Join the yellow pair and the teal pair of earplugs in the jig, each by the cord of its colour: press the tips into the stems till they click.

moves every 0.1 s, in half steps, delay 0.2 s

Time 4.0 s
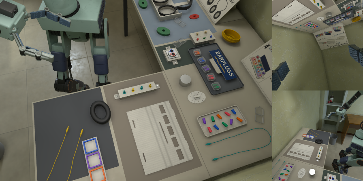C562 R448610350592537484515505599138e415520413

hold
B501501501
B505505505
B510511510
B515517514
B520522519
B523525522
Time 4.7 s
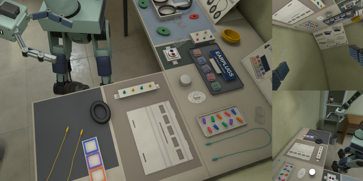C562 R451610348592537485514506599138e417520411

B527529526
B530533529
B531535531
B532537532
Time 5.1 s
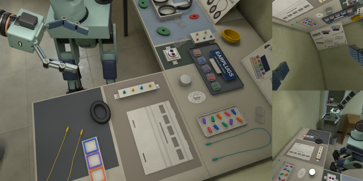C562 R467610340593537491507506600138e429520400

B533538533
B533538533
B532536532
B530534530
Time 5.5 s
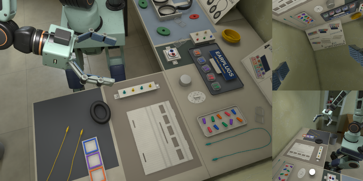C562 R492610330593537500497505600138e448520386

B528532528
B526529525
B522524521
B518519518
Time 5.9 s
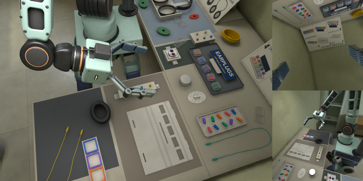C562 R516610322592537509488505599138e468520374

B514515514
B509510509
B504504504
hold
